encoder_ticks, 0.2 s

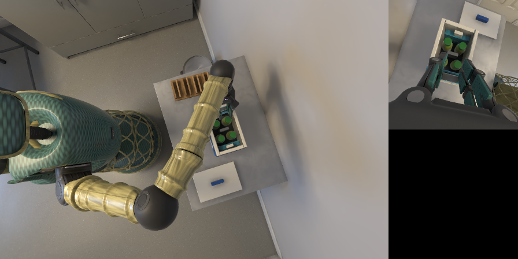R joints 131 7 56 89 116 92 143, 741 26 249, 9 -46 -88, -98 -19 0, 35. Torso joints 541. Base. Camera 599 -111 1154, 0 8 -100, 99 -12 -1
3537,2132,2690,3064,3373,3099,3677,35,541,0,0,2048

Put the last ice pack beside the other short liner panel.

3515,2133,2688,3076,3358,3084,3700,24,541,0,0,2048
